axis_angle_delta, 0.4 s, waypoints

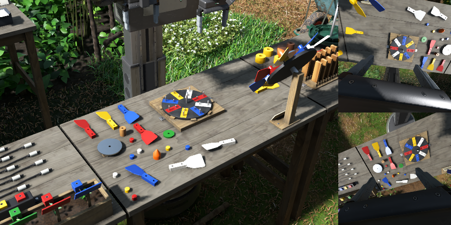R 328 -206 466, 0 0 -100, 0 100 0, 110. L 380 82 408, 0 0 -100, 2 -100 0, 110. Base. Camera 1664 -814 1119, -71 38 -59, 48 88 0

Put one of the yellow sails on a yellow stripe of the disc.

right position: 0.0 0.0 0.0
left position: 1.8 1.9 -1.1; rotation: -0.09 0.00 1.00 23.9
base: 0.0 0.0 0.0
